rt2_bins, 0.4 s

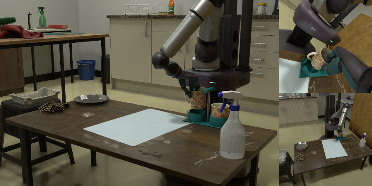R 277 42 558, -20 21 -96, -87 41 27, 0, tips 15 36 124, 23 49 125, 5 53 125, -10 43 55, -22 42 51. Base. Camera 1644 780 916, -78 -59 -22, -60 80 0

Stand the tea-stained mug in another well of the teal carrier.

0 126 128 111 117 117 125 254 128 128 128 128 128 128 128 128 128 128 128 128 128 128 128 128 128 128
